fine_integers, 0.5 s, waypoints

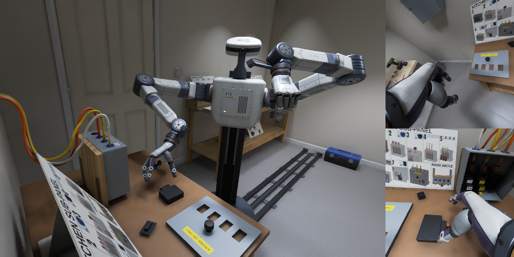R 607 -246 72, 46 28 -84, 64 -76 9, 96, tips 15 -9 124, 24 102 125, 6 103 125, -10 40 66, -21 39 60. L 540 141 339, 0 0 -100, -98 -17 0, 26, tips 15 -19 125, 15 -75 125, 6 -43 74, -10 -40 66, -22 -39 59. Base. Camera 1222 20 497, -92 -22 -32, -25 97 4
60675,-24571,7204,-27301,-10314,-8361,9600,1485,-882,12389,2397,10231,12548,605,10295,12512,-989,4022,6587,-2133,3931,5966,53966,14070,33931,-24051,20180,-36,2555,1484,-1861,12461,1523,-7482,12520,607,-4350,7407,-1029,-3964,6579,-2190,-3929,5913,0,0,0

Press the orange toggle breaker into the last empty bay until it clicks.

61260,-21389,6704,-25573,-13351,-5773,9545,1554,-904,12418,2391,10231,12559,601,10309,12512,-993,4046,6556,-2113,3932,5975,53981,14088,33935,-24051,20182,-30,2581,1505,-1842,12459,1518,-7464,12517,582,-4383,7375,-1033,-3973,6588,-2165,-3921,5909,4,0,0
